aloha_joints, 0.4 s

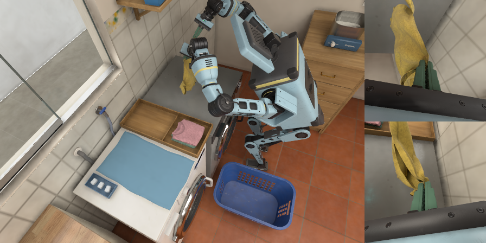R joints 152 32 -79 84 -78 79 -30, 587 -92 1200, 49 42 -76, 87 -12 49, 3. L joints 151 34 -77 85 102 -80 -32, 590 108 1203, 49 -43 -75, 86 12 50, 3. Torso joints 321. Base. Camera 244 1070 2023, 24 -53 -82, -95 -28 -10
[2.641, 0.587, -1.349, 1.477, 1.773, -1.393, -0.567, 0.03, 2.656, 0.552, -1.372, 1.474, -1.367, 1.386, -0.526, 0.02, 0.321, 0.000, 0.000, 0.000]

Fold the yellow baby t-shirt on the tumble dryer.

[2.650, 0.583, -1.344, 1.470, 1.756, -1.386, -0.557, 0.00, 2.663, 0.545, -1.367, 1.457, -1.380, 1.381, -0.541, 0.01, 0.321, 0.000, 0.000, 0.000]
